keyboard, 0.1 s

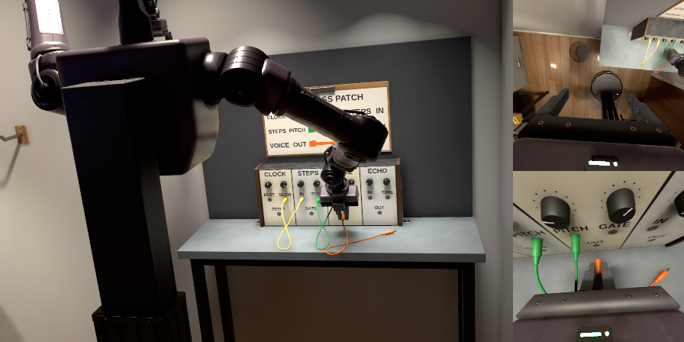R 211 585 1639, 15 84 52, 96 0 -27, 10. L -314 61 1646, 0 100 0, 96 0 -26, 110. Base. Camera 640, -3 24 97, 99 10 0

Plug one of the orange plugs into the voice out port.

R> d2 r1 w3 x10
